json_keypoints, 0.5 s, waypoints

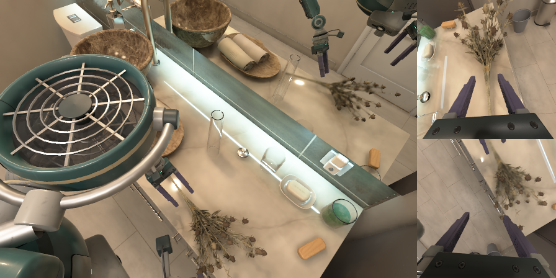R 290 28 221, 1 17 -99, 99 14 4, 80. L 270 259 102, 55 -35 -76, -73 -64 -23, 52. Camera 328 27 803, 3 54 -84, 100 2 4
{"right": {"points": [287.8, 8.1, 339.2, 240.1, 21.6, 219.0, 339.1, 35.2, 222.9]}, "left": {"points": [204.6, 301.2, 193.1, 243.8, 236.0, 93.6, 296.6, 282.0, 110.2]}}

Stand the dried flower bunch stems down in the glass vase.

{"left": {"points": [237.8, 278.1, 145.1, 279.5, 216.0, 46.0, 326.8, 256.4, 61.2]}}
